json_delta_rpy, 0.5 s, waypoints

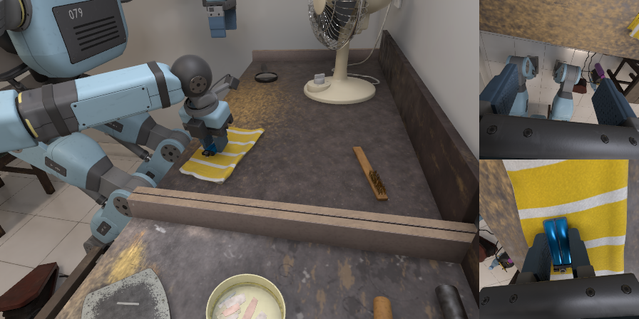R 607 -314 22, 5 27 -96, 98 -21 0, 25. L 563 -32 211, 0 0 -100, 0 -100 0, 94. Camera 836 -865 357, -25 80 -55, 96 25 -8

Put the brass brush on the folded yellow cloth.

{"right": {"position": {"x": 0.9, "y": -0.5, "z": 16.1}, "rotation": {"roll": 0.0, "pitch": 0.0, "yaw": -0.5}, "grip": 0.43}, "left": {"position": {"x": 0.0, "y": -0.1, "z": -0.1}}}
